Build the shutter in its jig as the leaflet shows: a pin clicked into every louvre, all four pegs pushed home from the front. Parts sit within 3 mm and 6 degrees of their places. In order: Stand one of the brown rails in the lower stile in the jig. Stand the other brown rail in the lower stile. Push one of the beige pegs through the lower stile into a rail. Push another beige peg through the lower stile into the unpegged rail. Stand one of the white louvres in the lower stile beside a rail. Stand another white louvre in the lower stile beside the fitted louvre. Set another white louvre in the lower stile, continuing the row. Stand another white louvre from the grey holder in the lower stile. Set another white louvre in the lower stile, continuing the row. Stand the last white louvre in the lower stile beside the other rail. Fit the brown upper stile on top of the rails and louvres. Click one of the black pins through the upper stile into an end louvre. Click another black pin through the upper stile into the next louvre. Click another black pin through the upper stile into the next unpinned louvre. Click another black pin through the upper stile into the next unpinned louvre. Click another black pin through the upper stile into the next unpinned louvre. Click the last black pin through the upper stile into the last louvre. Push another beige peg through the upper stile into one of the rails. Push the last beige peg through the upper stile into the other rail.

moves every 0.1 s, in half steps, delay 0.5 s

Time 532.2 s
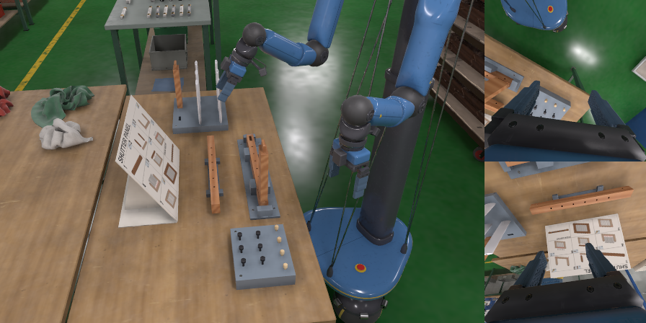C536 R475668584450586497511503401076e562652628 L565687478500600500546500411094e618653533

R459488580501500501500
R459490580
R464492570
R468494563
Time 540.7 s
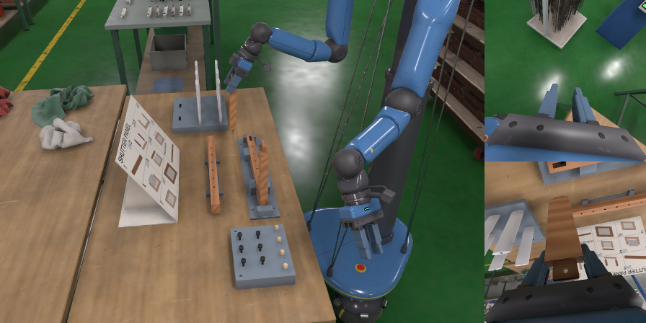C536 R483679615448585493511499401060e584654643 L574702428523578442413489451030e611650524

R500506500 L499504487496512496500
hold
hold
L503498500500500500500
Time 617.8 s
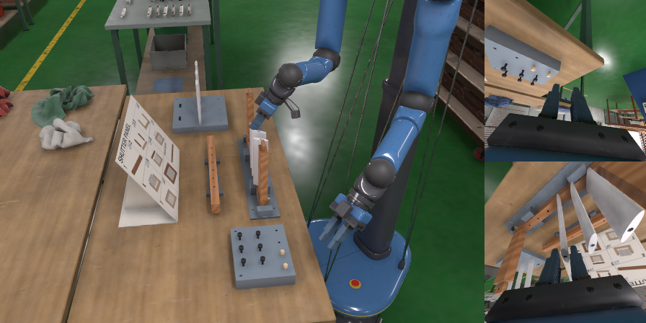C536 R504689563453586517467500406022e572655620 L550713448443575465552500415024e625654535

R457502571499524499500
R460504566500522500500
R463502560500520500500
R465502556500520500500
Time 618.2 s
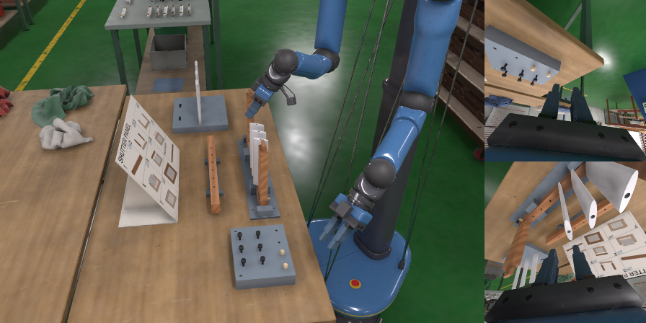C536 R500680569455587519460499408030e571654619 L550713448443575465552500415024e625654535

R465502556500520500500
R462500561500520500500
R462500564499522499500
R463500560499520499500
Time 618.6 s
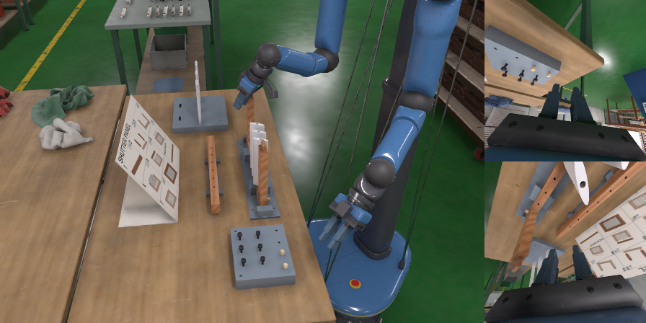C536 R491680585459588526444499417030e571655620 L550713448443575465552500415024e625654535

R466500554500518500500
R463500557500520500500
R460500563500522500500
R463500560500520500500
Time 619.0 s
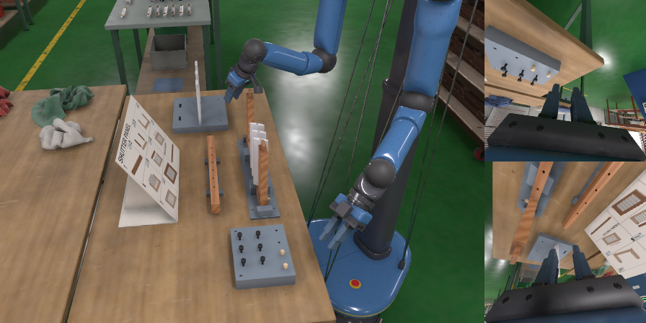C536 R483680598465588531432498427030e568654620 L550713448443575465552500415024e625654535

R468502553500520500500
R466502557499520499500
R463502563499522499500
R463502560500520500500
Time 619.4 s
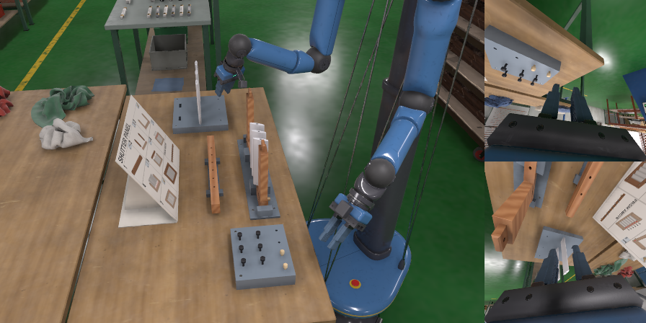C536 R475681611471589535421498438030e563654618 L550713448443575465552500415024e625654535

R465504556500518500500
R466506557499520499500
R465506559499520499500
R463506560500520500500
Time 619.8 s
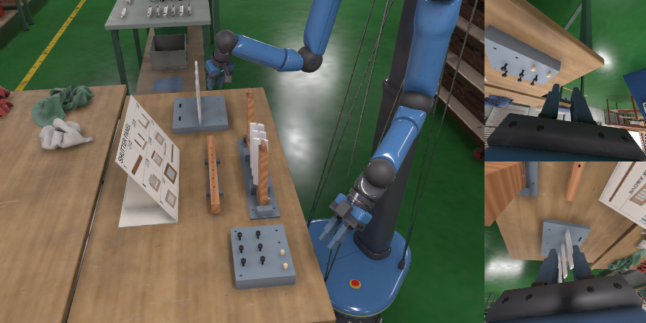C536 R467681624477590538413499451030e556653618 L550713448443575465552500415024e625654535

R463508560500522500500
R462512564499522499500
R460514566499522499500
R471510550500518500500
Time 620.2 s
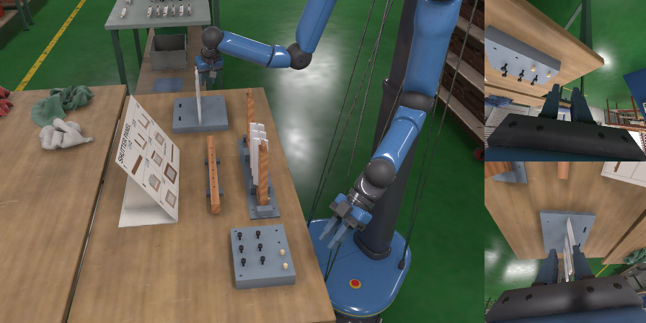C536 R459682637485590540406499466030e546651620 L550713448443575465552500415024e625654535

R482504531500510500500
R493502513500504500500
hold
hold
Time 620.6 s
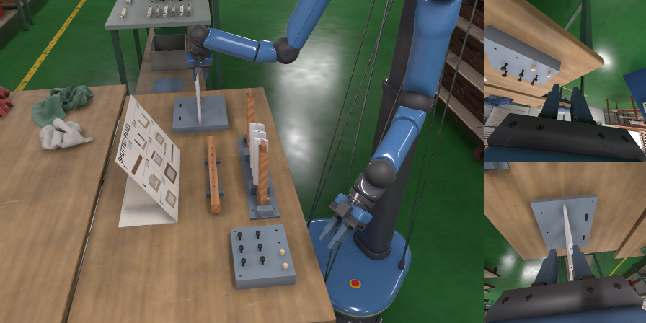C536 R450685651492591542402500482030e535646623 L550713448443575465552500415024e625654535

R500498500
hold
hold
hold
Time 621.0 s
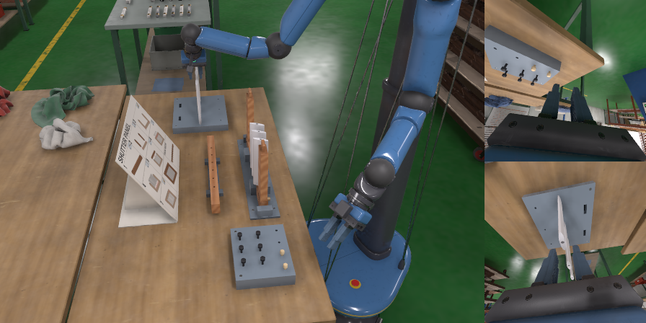C536 R447686657496591542401501489030e528643626 L550713448443575465552500415024e625654535

R501508501499502501500
R503520503
R503532503
R501538501
R500532500
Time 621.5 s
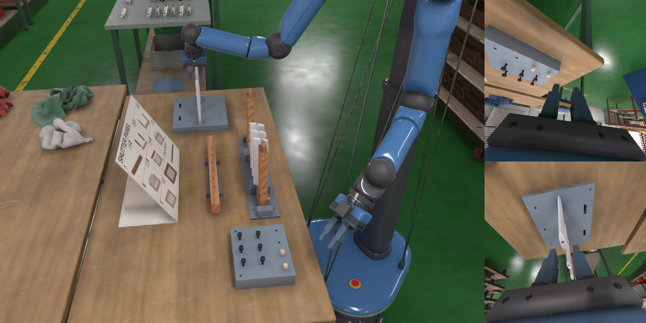C536 R447686657496591542401500489030e528643626 L550713448443575465552500415024e625654535

R500522500
R500512500
hold
hold
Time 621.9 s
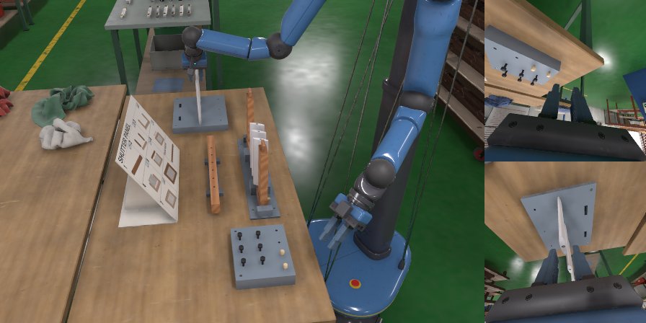C536 R447690658496591542401500490030e529643626 L550713448443575465552500415024e625654535

R500498500500502500470
hold
hold
hold
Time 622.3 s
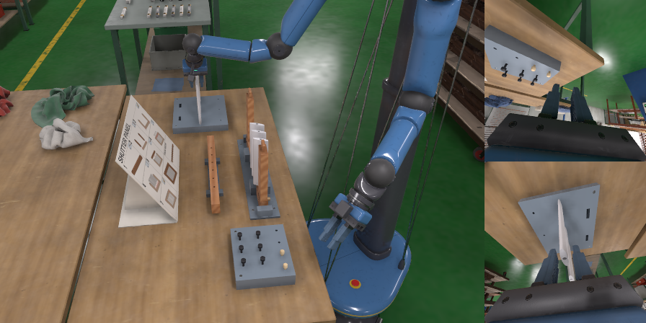C536 R447696658496591542401500490030e529643626 L550713448443575465552500415024e625654535

hold
hold
hold
hold
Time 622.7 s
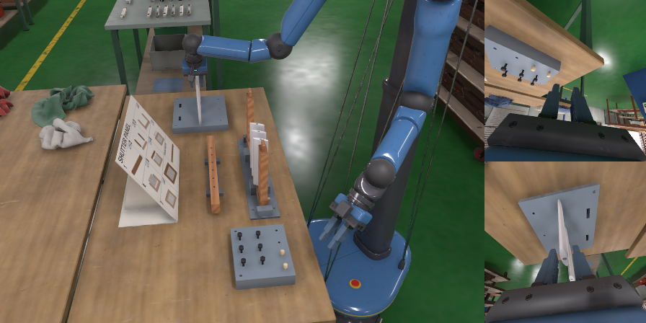C536 R447696658496591542400500491030e529643626 L550713448443575465552500415024e625654535

R500488500
R501472499500498500500
R506454492500496500500
R515448481500492500500
R531468457500482500500
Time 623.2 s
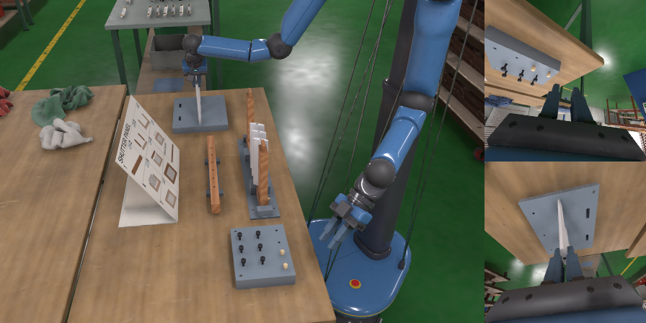C536 R447696658496591542400500491011e529643626 L550713448443575465552500415024e625654535

R545496434500474500500
R547508433501474501500
R542506443500478500500
R539504446500478500500
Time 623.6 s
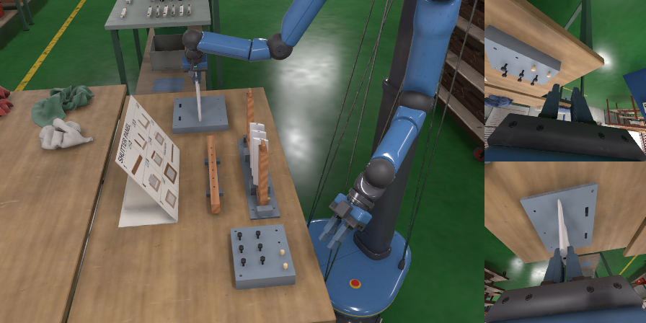C536 R447690657495591541401500489011e530644626 L550713448443575465552500415024e625654535

R541502441500476500500
R538500444500476500500
R535498447500478500500
R537496446499480499500
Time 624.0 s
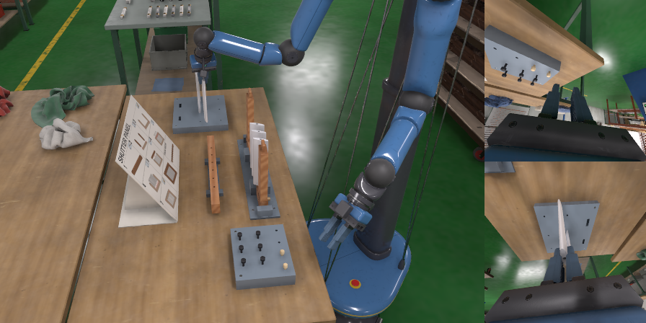C536 R456687645488591540404499473011e541649622 L550713448443575465552500415024e625654535

R539496443499478499500
R541494441500476500500
R539492443500478500500
R538492447500480500500
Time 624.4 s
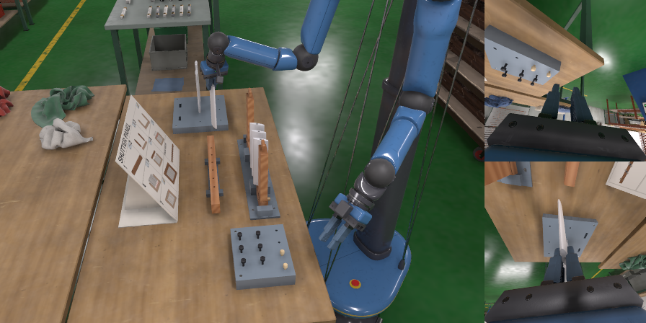C536 R464687632480590538410499456011e553652620 L550713448443575465552500415024e625654535

R536494448500480500500
R538494444500478500500
R541492439500476500500
R539492443500476500500
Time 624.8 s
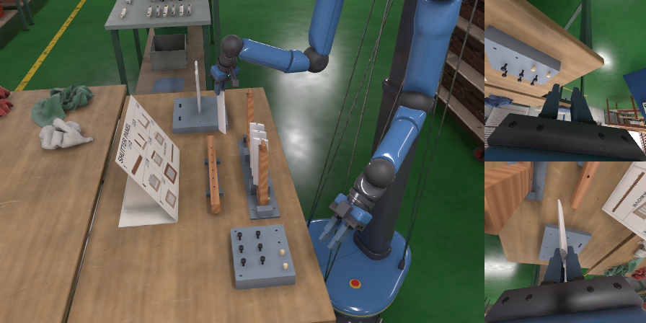C536 R473686620474590534419499441011e563654620 L550713448443575465552500415024e625654535

R536494448499480499500
R537496446500480497500
R538496441501478499500
R541496439500476500500
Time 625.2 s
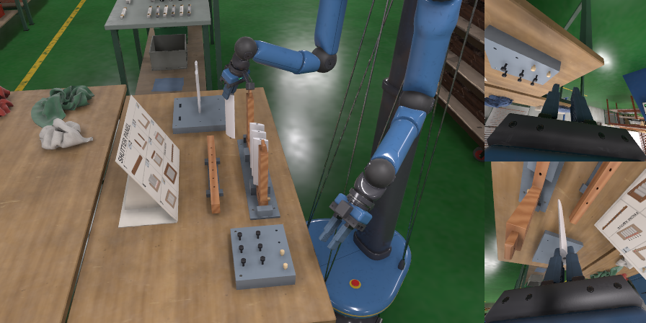C536 R481684607469590530430499429011e570655621 L550713448443575465552500415024e625654535

R544498439499476499500
R545502434499474499500
R545506434499474499500
R531514457499482499500
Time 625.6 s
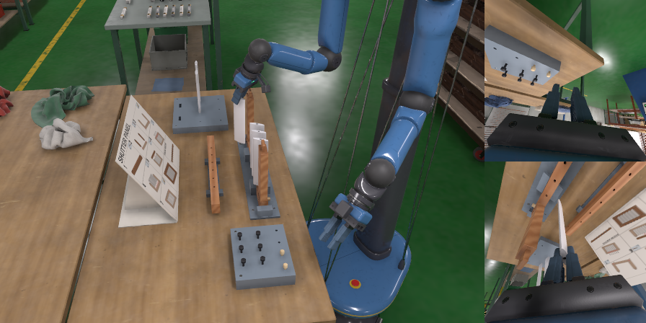C536 R490683595465590524443500418011e574655623 L550713448443575465552500415024e625654535

R512520480
R502514496
R500506500500500500500
hold
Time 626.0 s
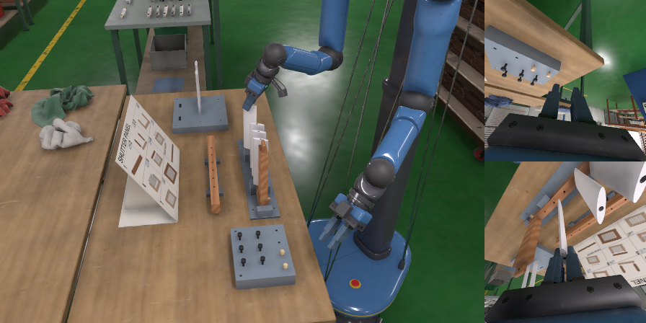C536 R500683581461590517460500409011e576654625 L550713448443575465552500415024e625654535

hold
hold
hold
hold
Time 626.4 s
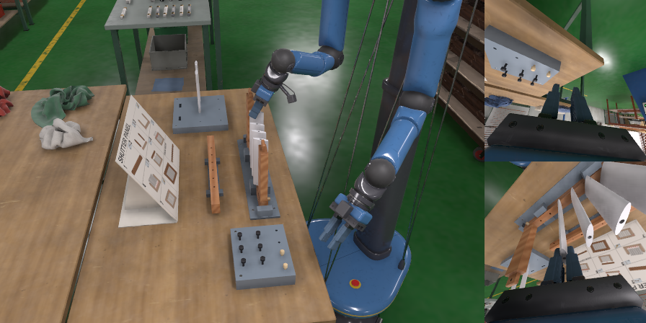C536 R504686575460591514467500406011e576654626 L550713448443575465552500415024e625654535

R497502500
R496504498
R496506498
R499510499
R499510499
R500510500
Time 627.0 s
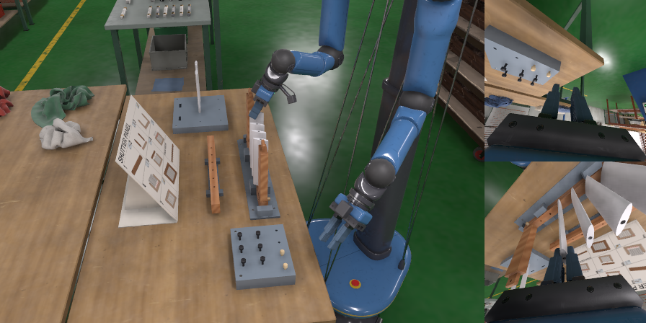C536 R504686575460591514467500406011e576654626 L550713448443575465552500415024e625654535

R500510500
R500512500
R500510500
R500506500
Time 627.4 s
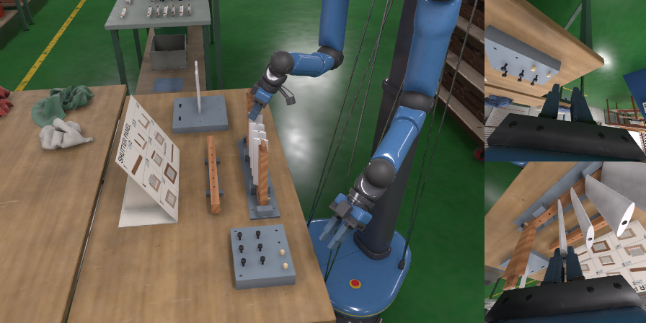C536 R503688574460591514467500406011e576654626 L550713448443575465552500415024e625654535

hold
R503502500
hold
R500502500
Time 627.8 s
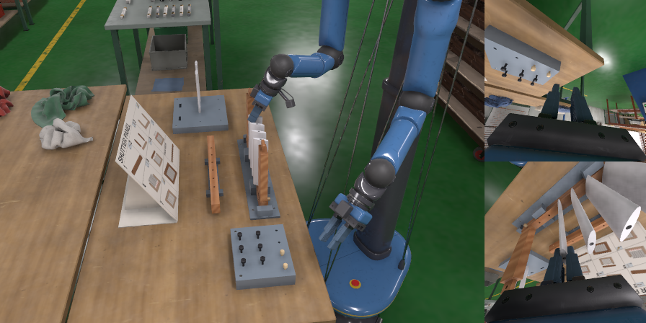C536 R503690574460591514467500406011e576654626 L550713448443575465552500415024e625654535

R500500500500500500500
hold
hold
L500498500
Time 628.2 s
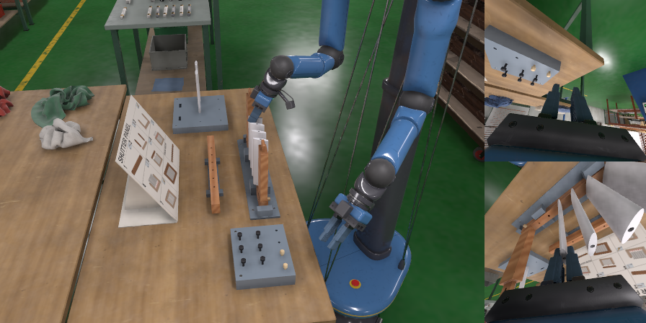C536 R503691574460590514467500406011e576654627 L550713448443575465552500415024e625654535

R500500500500500500511
hold
hold
hold
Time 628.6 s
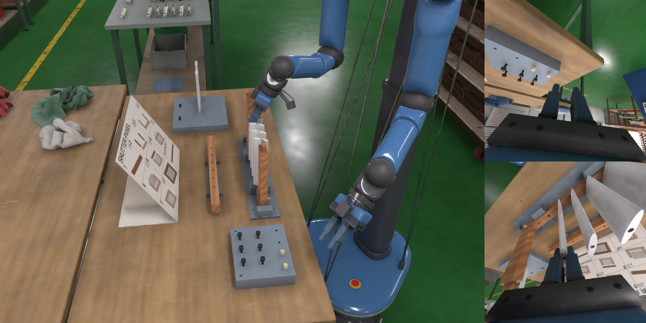C536 R503691574459590514467500406011e576654627 L550713448443575465552500415024e625654535

hold
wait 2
R500488500
R499472501499500499508
R497452506
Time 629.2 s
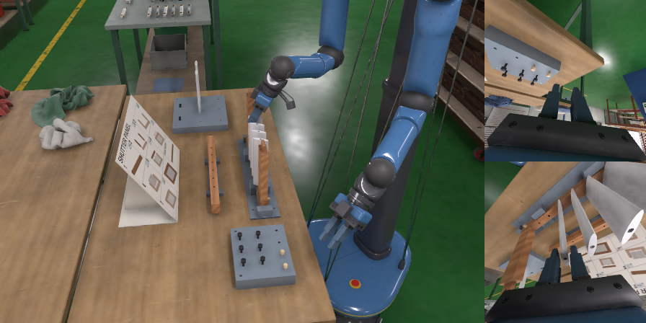C536 R503691574459590514467500406022e576654627 L550712448443575465552500415024e625654535

R493442515500504500500
R475460543500514500500
R459484573500522500500
R456498581501524499500
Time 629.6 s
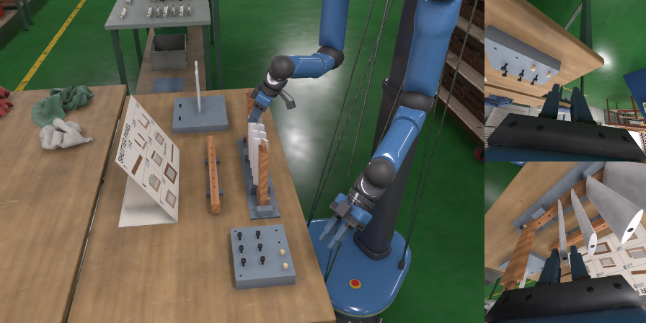C536 R503690574459590514467500406022e576654626 L550712448443575465552500415024e625654535

R459504578503524500500
R463504569501520501500
R466502560500518500500
R465502561500520500500
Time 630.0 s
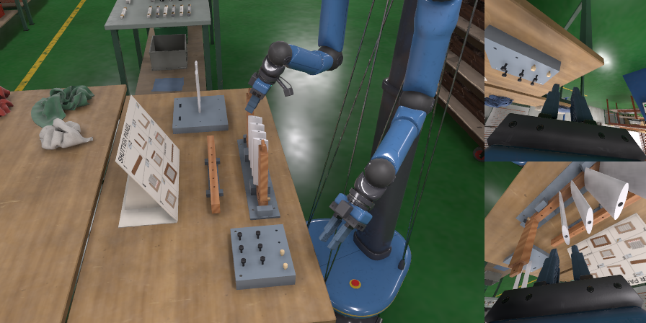C536 R500680579461591515463499407030e575655625 L550713448443575465552500415024e625654535

R465502567501520501500
R465500564501520501500
R465500561501518501500
R466500563501518501500
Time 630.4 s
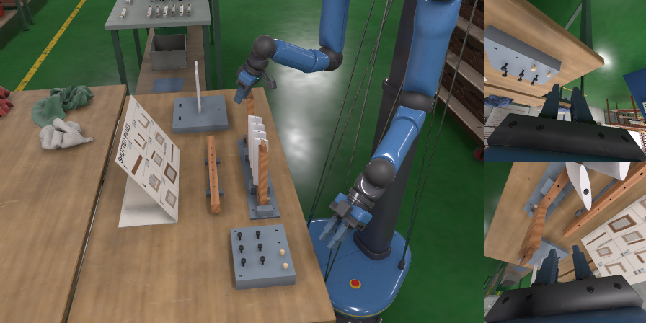C536 R491680596464591522447500415030e575655624 L550712448443575465552500414024e625654535

R465500564500520500500
R465500564500520500500
R466500563501518501500
R468500562503518500500
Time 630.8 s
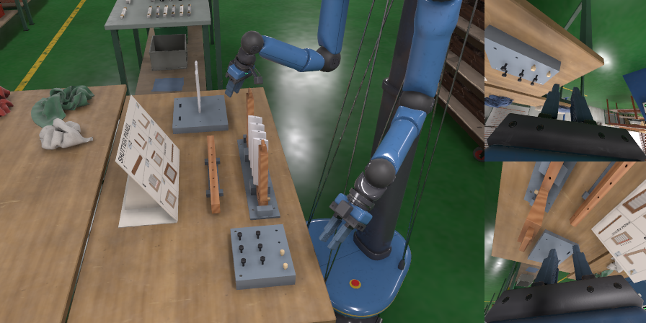C536 R483681610468591527435500424030e572655622 L550712448443575465552500415024e625654535

R466500563501520499500
R465500564500520500500
R466500563500520500500
R466502560500518500500
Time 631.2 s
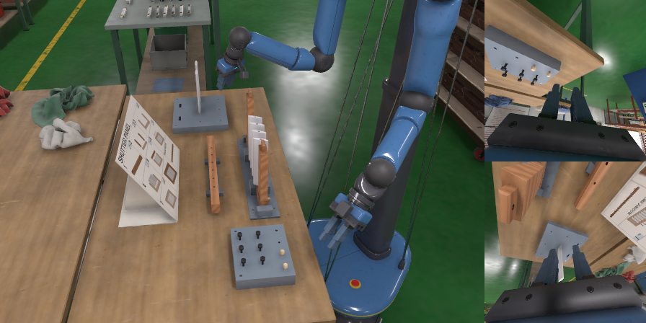C536 R476681624472591531425500434030e566654621 L550712448443575465552500415024e625654535

R466502560501518501500
R466502563501518501500
R465504564500520500500
R468504562500520500500
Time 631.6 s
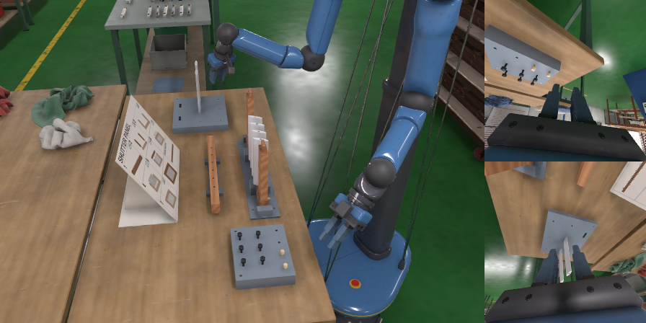C536 R468681638477591535416500446030e557653622 L550712448443575465552500415024e625654535

R468506559500518500500
R466508563501518501500
R463508569501520501500
R462510573500522500500
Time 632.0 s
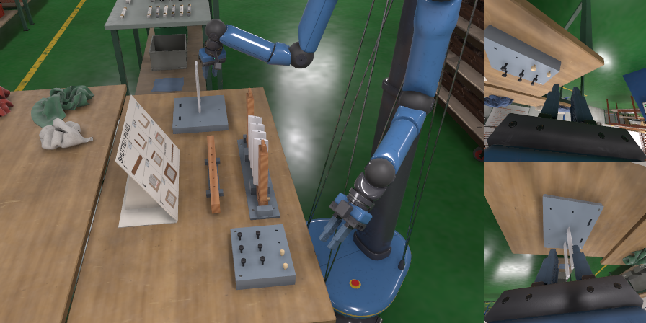C536 R460682652483591538409500458030e547651624 L550712448443575465552500415024e625654535

R465512570500522500500
R473510550500516500500
R484506529500508500500
R493502513
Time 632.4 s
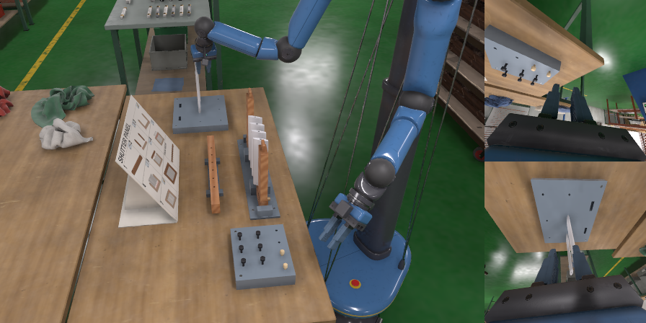C536 R453684666489591540404500472030e536647629 L550712448443575465552500415024e625654535

R498498504501502501500
hold
hold
hold
